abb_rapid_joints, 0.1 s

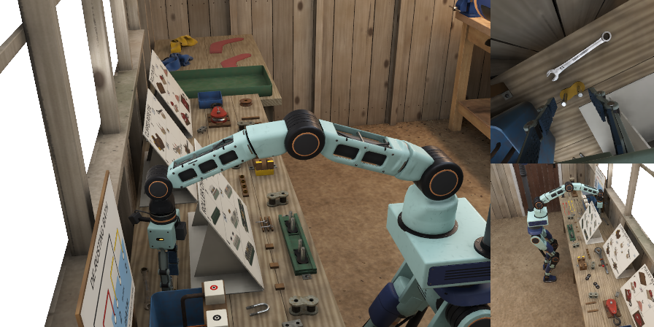R joints -3 62 -8 51 8 67 9, 701 5 67, 0 1 -100, -21 -98 -1, 70. Torso joints 377. Base. Camera 602 1206 1007, -8 -88 -46, -99 10 -3
MoveAbsJ [-3.4,62.2,-7.6,50.6,7.8,67.4,8.8], vmax, fine, tool0;
g_MoveTo 70.2;
Set_torso [376.7];
Set_base [0.0,0.0,0.0];

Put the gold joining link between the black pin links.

MoveAbsJ [-3.4,62.6,-7.6,50.7,7.8,66.9,8.8], vmax, fine, tool0;
